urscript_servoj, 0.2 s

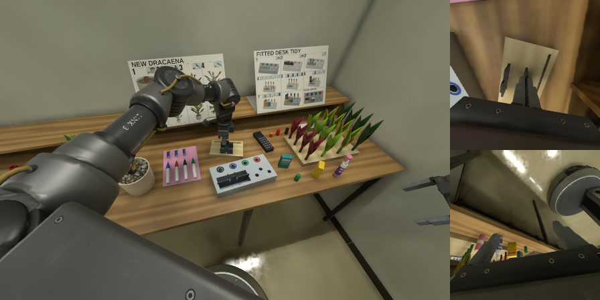R joints 97 54 -109 67 -72 33 16, 559 -453 132, 0 42 -91, -100 0 0, 110. L joints 93 12 -126 50 -63 24 60, 668 252 56, 0 0 -100, 95 30 0, 3. Torso joints 672. Base. Head 22 47. Camera 124 29 628, 63 25 -73, 37 -93 0
servoj([1.6853, 0.9363, -1.8978, 1.1671, -1.2634, 0.5771, 0.2798]) # right
rq_move(0) # right
servoj([1.6186, 0.2156, -2.1957, 0.8673, -1.1045, 0.4254, 1.0471]) # left
rq_move(247) # left
set_torso([0.672])
set_base([0.000, 0.000, 0.0000])
set_head([0.3818, 0.8214])

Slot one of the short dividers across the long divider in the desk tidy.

servoj([1.6231, 0.2205, -2.1928, 0.8764, -1.1068, 0.4218, 1.0491]) # left
rq_move(255) # left
set_base([0.000, 0.000, -0.0001])
set_head([0.3813, 0.8197])
